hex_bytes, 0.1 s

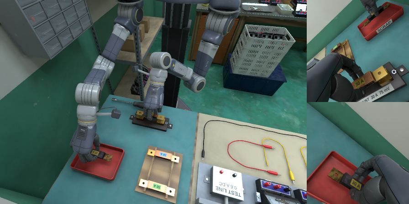R -227 570 227, 0 100 1, -26 1 -97, 18, tips 15 31 124, 24 64 125, 7 63 125, -10 43 56, -22 42 51. L -17 562 405, 0 100 -3, 25 3 97, 18, tips 15 -30 124, 24 -63 125, 7 -63 125, -10 -42 56, -22 -42 51. Base. Camera 633, 0 77 64, 100 0 0

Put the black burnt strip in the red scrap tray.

7FE7FF809800800800F6C8008008008008008008008008008008008008008008007FE7FE804800800800F7F800800800800800800800800800800800800800800800800800800
